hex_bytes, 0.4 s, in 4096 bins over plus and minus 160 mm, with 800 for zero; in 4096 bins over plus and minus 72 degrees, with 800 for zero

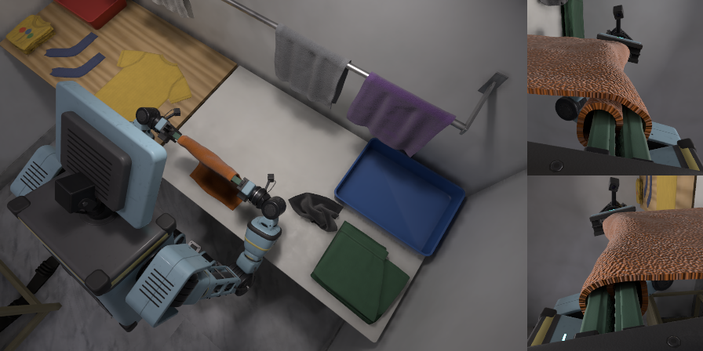R -175 1011 383, -79 1 61, 9 99 11, 3. L -336 1012 509, 80 2 -60, -7 -99 -13, 3. Base. Camera 1267, -4 94 35, 100 5 0

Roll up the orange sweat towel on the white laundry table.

9699A980F7B482485EF2B96865A81584B8217A3F36800800800
